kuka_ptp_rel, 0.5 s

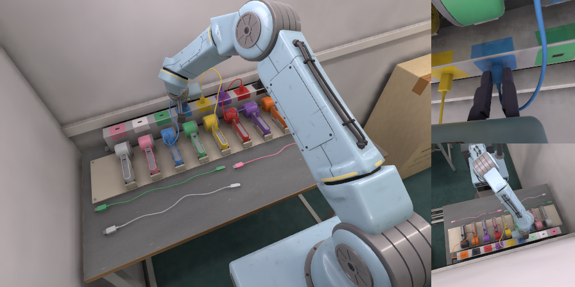R joints -2 55 26 79 -64 40 44, 729 170 97, 42 0 -91, -1 100 -1, 15. Torso joints 527. Base. Camera 18 260 640, 65 -19 -73, -36 -93 -8

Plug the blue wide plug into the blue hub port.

PTP_REL {A1 0.34, A2 -0.13, A3 0.69, A4 -0.63, A5 0.84, A6 1.45, A7 -1.85}
GRIP(24.7)
